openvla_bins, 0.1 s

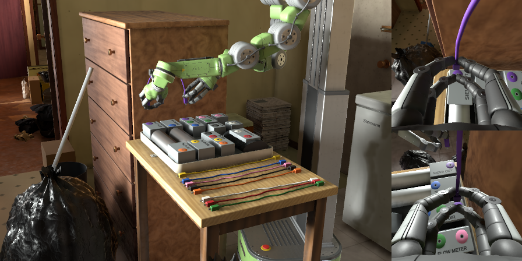R -30 -143 1904, -73 68 1, -27 -31 91, 2, tips 18 -7 146, 18 10 146, -18 4 147, -18 -6 147. L -194 -115 1817, -33 41 85, 90 -13 42, 2, tips 18 8 146, 18 -10 147, -18 -5 146, -18 5 146. Base. Camera 636, 0 -95 -31

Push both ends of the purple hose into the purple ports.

127 136 131 128 129 126 0 128 128 128 128 128 128 128 128 128 128 128 128 128 136 132 126 128 128 0 128 128 128 128 128 128 128 128 128 128 128 128 128 128 128
